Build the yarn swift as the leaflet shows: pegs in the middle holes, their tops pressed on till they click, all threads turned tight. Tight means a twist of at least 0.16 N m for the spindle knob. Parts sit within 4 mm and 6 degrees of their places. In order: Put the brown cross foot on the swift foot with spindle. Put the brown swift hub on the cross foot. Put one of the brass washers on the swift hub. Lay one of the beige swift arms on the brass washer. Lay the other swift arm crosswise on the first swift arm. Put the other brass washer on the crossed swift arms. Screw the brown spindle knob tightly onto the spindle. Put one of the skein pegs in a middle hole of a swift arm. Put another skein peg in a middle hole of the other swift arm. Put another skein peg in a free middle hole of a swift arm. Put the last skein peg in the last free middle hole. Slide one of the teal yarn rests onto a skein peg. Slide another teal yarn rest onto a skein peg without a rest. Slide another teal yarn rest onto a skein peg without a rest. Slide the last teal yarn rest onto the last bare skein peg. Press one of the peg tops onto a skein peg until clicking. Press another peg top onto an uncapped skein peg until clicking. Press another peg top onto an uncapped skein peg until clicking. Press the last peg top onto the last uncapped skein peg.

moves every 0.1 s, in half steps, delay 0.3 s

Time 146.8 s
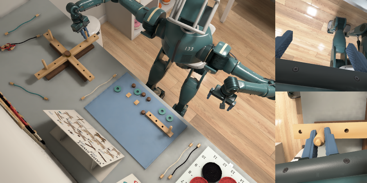C563 R430863529528594479441499419015e476821582 L618838403500600500418500557110e684815412

hold
R500500500500500500519
hold
hold
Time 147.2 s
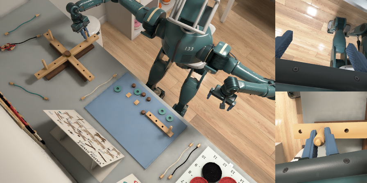C563 R430863529528594479442499419015e476821582 L618838403500600500418500557110e684815412

hold
hold
hold
R506488493
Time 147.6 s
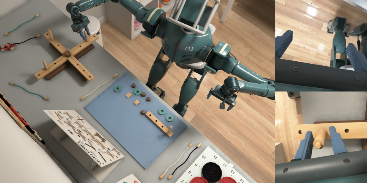C563 R430863529528594479441499419034e476821582 L618838403500600500418500557110e684815412

R515464481
R533460459
R554476435499498498500
R566492420499496498500e490504489
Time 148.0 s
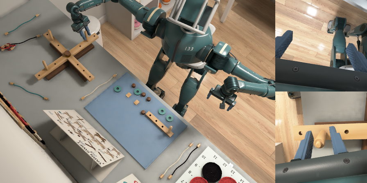C563 R431861528528594479441499419034e476821582 L618838403500600500418500557110e684815412

R567498416499496498500
R569500414497496497500
R569502416497496495500
R569502414
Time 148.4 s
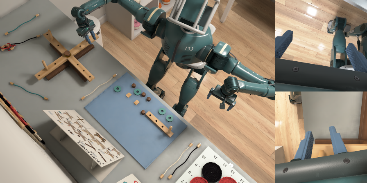C563 R442856513529594479443499418034e475821581 L618838403500600500418500557110e684815412

R569502414499498498500
R571500415497496497500
R569500416497496497500
R569502416497498497500
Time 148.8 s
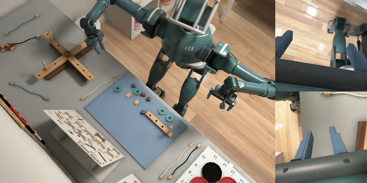C563 R457856495531593479445500417034e470819575 L618838403500600500418500557110e684815412

R569502414497498495500
R569502414499496496500e464482423
R569500414499496498500e465478417
R567500416497498497500e472480415
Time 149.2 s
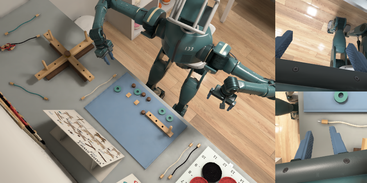C563 R472857477533592478447499415034e462817564 L618838403500600500418500557110e684815412

R567502416497498497500
R567502416499496498500
R567500416499496498500
R567500416497498497500
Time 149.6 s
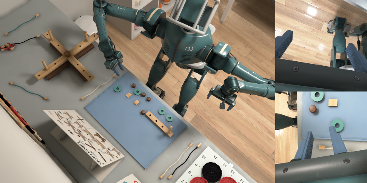C563 R487857458536591479449500414034e454813546 L618838403500600500418500557110e684815412

R567500416497498497500
R569502414497498497500
R569502414497496497500
R567500416e528488400
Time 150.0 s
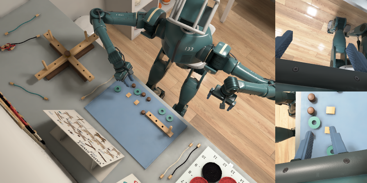C563 R502857440538590479451500413034e451810524 L618838403500600500418500557110e684816412

R567500414499498498500e536490400
R567502414499498498500e543494404
R567502416497496497500
R567500416
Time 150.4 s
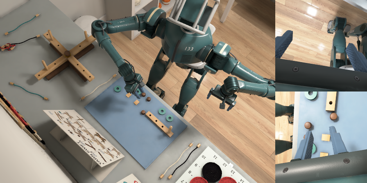C563 R517857421540589479453500412034e456808501 L618837403500600500418500557110e684815412

R567500416497498497500
R567502416497498497500
R567502416499498498500
R561500421499498498500
